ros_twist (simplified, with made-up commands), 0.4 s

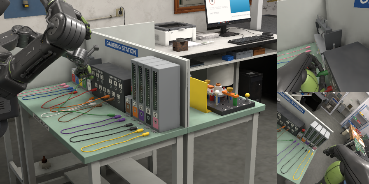R 301 -166 440, 0 0 -100, 100 0 0, 96, tips 15 -12 123, 21 106 124, 4 106 125, -13 107 122, -28 104 102. L 628 383 96, 47 2 -88, 1 -100 -1, 1, tips 15 -36 105, 18 -59 108, 7 -45 63, -10 -43 56, -22 -42 51. Base. Camera -265 -1538 710, 50 81 -31, 85 -53 -3

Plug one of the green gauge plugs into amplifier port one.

right_twist: {linear: {x: 0.002, y: -0.001, z: -0.001}, angular: {x: 0.00, y: 0.00, z: 0.00}}
right_gripper: {position: 0.096}
right_thumb: {thumb_x: 0.000, thumb_y: 0.000, thumb_z: 0.000}
right_index: {index_x: 0.000, index_y: 0.000, index_z: 0.000}
right_middle: {middle_x: 0.000, middle_y: 0.000, middle_z: 0.000}
right_ring: {ring_x: 0.000, ring_y: 0.000, ring_z: 0.000}
right_little: {little_x: 0.000, little_y: 0.000, little_z: 0.000}
left_twist: {linear: {x: -0.047, y: -0.019, z: 0.038}, angular: {x: 0.00, y: 0.00, z: -0.10}}
left_gripper: {position: 0.006}
left_thumb: {thumb_x: -0.001, thumb_y: 0.015, thumb_z: 0.005}
left_index: {index_x: -0.002, index_y: -0.014, index_z: 0.003}
left_middle: {middle_x: 0.000, middle_y: 0.000, middle_z: 0.000}
left_ring: {ring_x: 0.000, ring_y: 0.000, ring_z: 0.000}
left_little: {little_x: 0.000, little_y: 0.000, little_z: 0.000}
cmd_vel: {linear: {x: 0.001, y: 0.000}, angular: {z: -0.002}}
